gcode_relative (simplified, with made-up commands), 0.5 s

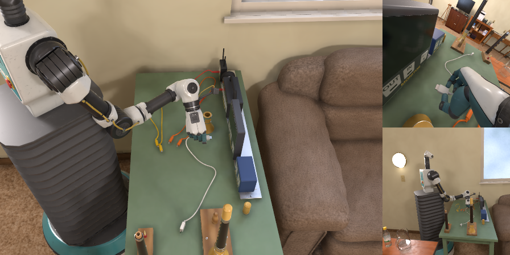R 428 -361 799, 17 -15 -97, -59 -81 3, 7, tips 18 31 107, 18 61 108, 7 45 63, -10 42 56, -22 42 51. Base. Camera -209 -996 1922, 43 48 -76, 76 -65 1

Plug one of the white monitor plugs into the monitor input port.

G91 G1 X1.5 Y-0.3 Z0.5 A-0.1 B-0.3 C0.0 S0.0
